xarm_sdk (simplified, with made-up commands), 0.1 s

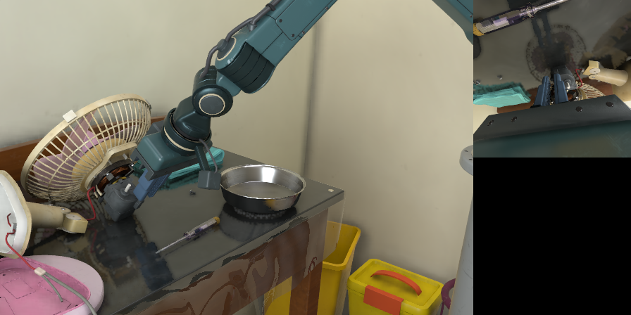R 602 16 55, 44 -37 -82, 67 74 2, 10. Camera 537 856 426, -8 -93 -35, -100 7 4
arm.set_servo_cartesian([601.6, 16.4, 55.4, 178.4, 35.0, 137.0])
arm.set_gripper_position(75)

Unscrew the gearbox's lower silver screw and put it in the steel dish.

arm.set_servo_cartesian([601.8, 16.3, 55.2, 162.5, 30.7, 107.7])
arm.set_gripper_position(76)
